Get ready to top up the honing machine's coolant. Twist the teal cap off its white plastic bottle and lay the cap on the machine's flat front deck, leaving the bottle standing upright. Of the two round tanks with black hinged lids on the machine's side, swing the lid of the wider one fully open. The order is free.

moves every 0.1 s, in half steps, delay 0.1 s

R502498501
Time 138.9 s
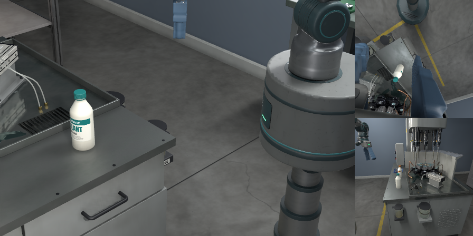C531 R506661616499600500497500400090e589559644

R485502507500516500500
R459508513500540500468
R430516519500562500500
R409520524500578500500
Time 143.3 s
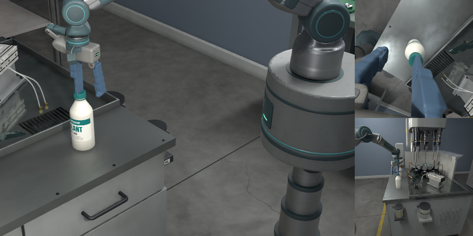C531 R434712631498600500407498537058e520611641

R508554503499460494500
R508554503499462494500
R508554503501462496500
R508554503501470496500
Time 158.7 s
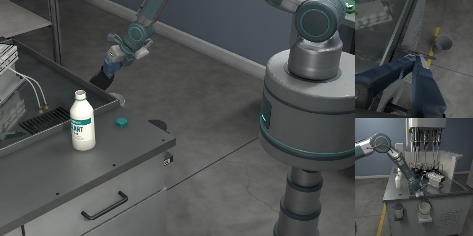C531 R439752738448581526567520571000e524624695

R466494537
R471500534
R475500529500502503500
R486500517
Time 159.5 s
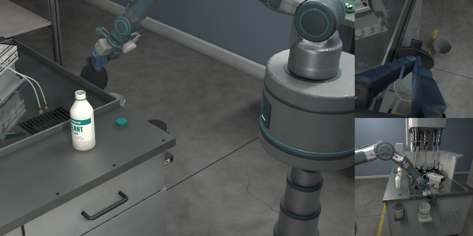C531 R429751749448581528569520569000e523633698

hold
R520482482
R539464466500498500540
R553438457500498500540
R556424459500498500540
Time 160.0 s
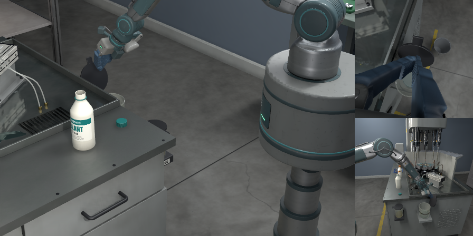C531 R432748745448581528569520570000e524627697

R548424468500498500540
R536438477498498499540
R522466486498500499531
R509486494
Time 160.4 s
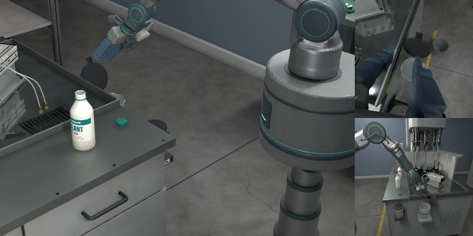C531 R442734738447581527568520571054e531609692

hold
hold
hold
hold
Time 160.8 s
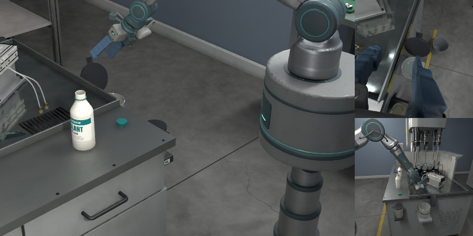C531 R443733738448581527568520570070e531608692

hold
R504496498
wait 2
R503496500
hold
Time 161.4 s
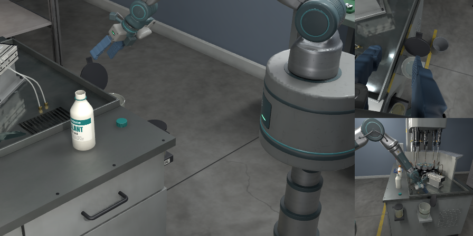C531 R443733737448581527568520570070e531607692

hold
hold
hold
hold
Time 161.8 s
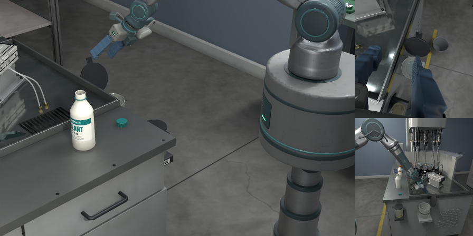C531 R443733738448581527568520570070e532607692

hold
hold
hold
hold
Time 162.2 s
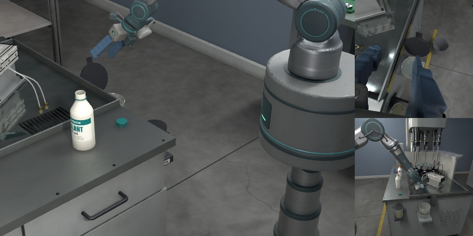C531 R443733738448581527568520570070e532607692

done
